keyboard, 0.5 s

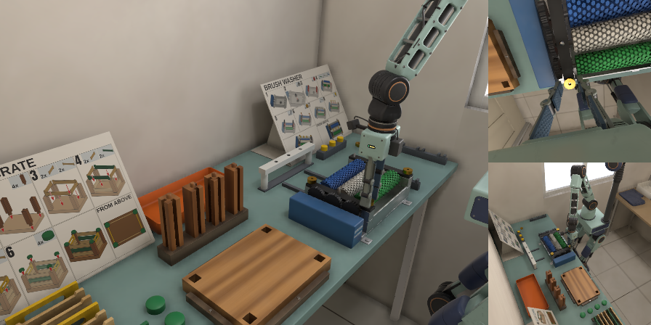R 321 537 883, 0 100 0, 62 0 79, 36. Base. Camera 654, 0 45 89, 100 0 0

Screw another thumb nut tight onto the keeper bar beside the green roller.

> f2 q35 x22
